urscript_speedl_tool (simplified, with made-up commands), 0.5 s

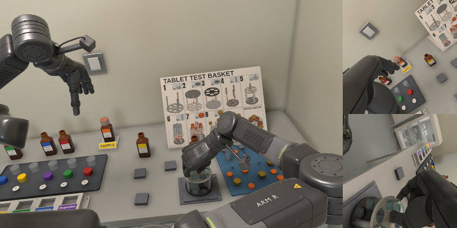R 2 617 651, -15 91 40, -93 1 -37, 10, tips 15 29 125, 15 65 126, 6 43 68, -10 41 61, -21 40 55. L -272 314 642, 0 100 0, -2 0 -100, 96, tips 15 12 123, 21 -106 124, 4 -106 125, -13 -107 122, -28 -104 102. Base. Camera 721, -6 51 86, 99 11 0

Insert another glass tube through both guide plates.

right: speedl(in_tool([0.002, 0.001, 0.009, 0.02, 0.04, -0.01]), a=5)
right: rq_move(255)
right: set_thumb([-0.002, -0.001, -0.002])
right: set_index([0.000, 0.000, 0.000])
right: set_middle([0.000, 0.000, 0.000])
right: set_ring([0.000, 0.002, -0.002])
right: set_little([0.000, 0.000, 0.000])
left: speedl(in_tool([0.000, 0.000, 0.000, 0.00, 0.00, 0.00]), a=5)
left: rq_move(0)
left: set_thumb([0.000, 0.000, 0.000])
left: set_index([0.000, 0.000, 0.000])
left: set_middle([0.000, 0.000, 0.000])
left: set_ring([0.000, 0.000, 0.000])
left: set_little([0.000, 0.000, 0.000])
set_base([0.000, 0.000, 0.000])
